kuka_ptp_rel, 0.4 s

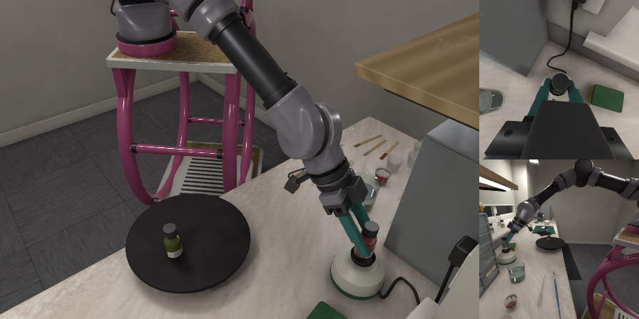R joints -24 69 30 69 -32 19 -18, 820 494 113, 22 52 -82, 92 -39 0, 33. Camera 1278 316 656, -77 -10 -63, -12 99 0

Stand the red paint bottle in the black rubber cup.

PTP_REL {A1 -0.18, A2 0.89, A3 -0.20, A4 -0.46, A5 0.00, A6 -0.53, A7 0.03}
GRIP(23.3)
